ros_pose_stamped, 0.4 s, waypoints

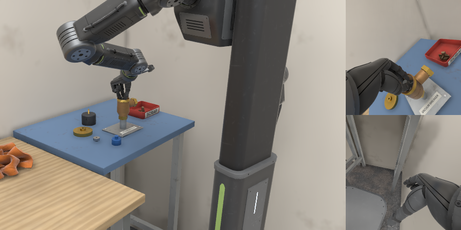R 106 -242 635, -7 36 -93, 98 -15 -13, 81, tips 13 -10 103, 18 89 104, 3 90 105, -11 90 102, -24 88 86. L 433 79 958, 6 -10 -99, -100 -2 -6, 4, tips 12 -30 104, 20 -47 105, 5 -48 105, -9 -36 47, -19 -35 43. Base. Camera -701 929 1402, 67 -66 -34, -69 -72 6
right_pose: {position: {x: 0.1059, y: -0.2425, z: 0.6348}, orientation: {x: -0.752, y: -0.632, z: -0.091, w: 0.165}}
right_gripper: {position: 0.0806}
right_thumb: {thumb_x: 0.0126, thumb_y: -0.0104, thumb_z: 0.1033}
right_index: {index_x: 0.0177, index_y: 0.0890, index_z: 0.1043}
right_middle: {middle_x: 0.0033, middle_y: 0.0896, middle_z: 0.1053}
right_ring: {ring_x: -0.0105, ring_y: 0.0899, ring_z: 0.1022}
right_little: {little_x: -0.0236, little_y: 0.0879, little_z: 0.0857}
left_pose: {position: {x: 0.4331, y: 0.0792, z: 0.9578}, orientation: {x: 0.713, y: -0.699, z: 0.058, w: 0.014}}
left_gripper: {position: 0.0042}
left_thumb: {thumb_x: 0.0123, thumb_y: -0.0303, thumb_z: 0.1041}
left_index: {index_x: 0.0200, index_y: -0.0465, index_z: 0.1054}
left_middle: {middle_x: 0.0049, middle_y: -0.0477, middle_z: 0.1054}
left_ring: {ring_x: -0.0090, ring_y: -0.0359, ring_z: 0.0472}
left_little: {little_x: -0.0186, little_y: -0.0346, little_z: 0.0430}
base: {forward: 0.0000, left: 0.0000, turn_left: 0.000}

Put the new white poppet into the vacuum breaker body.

right_pose: {position: {x: 0.1062, y: -0.2424, z: 0.6347}, orientation: {x: -0.752, y: -0.632, z: -0.091, w: 0.165}}
left_pose: {position: {x: 0.4327, y: 0.0798, z: 0.9721}, orientation: {x: 0.719, y: -0.693, z: 0.058, w: 0.013}}
left_gripper: {position: 0.0098}
left_thumb: {thumb_x: 0.0123, thumb_y: -0.0271, thumb_z: 0.1045}
left_index: {index_x: 0.0202, index_y: -0.0498, index_z: 0.1055}
left_middle: {middle_x: 0.0049, middle_y: -0.0507, middle_z: 0.1055}
left_ring: {ring_x: -0.0091, ring_y: -0.0361, ring_z: 0.0469}
left_little: {little_x: -0.0183, little_y: -0.0346, little_z: 0.0430}
base: {forward: -0.0001, left: 0.0000, turn_left: 0.000}
